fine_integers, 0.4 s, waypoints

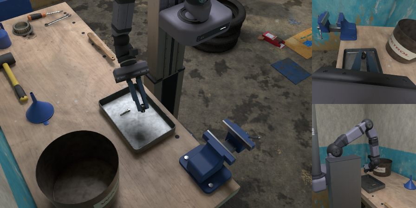R 231 -370 130, 79 -16 -59, -20 -98 -1, 17. Camera 797 -747 956, -51 40 -76, 59 81 3
23101,-36952,13012,27165,-2802,13729,1715

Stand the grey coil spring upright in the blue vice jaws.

34405,-26838,11756,27712,-1150,14070,0
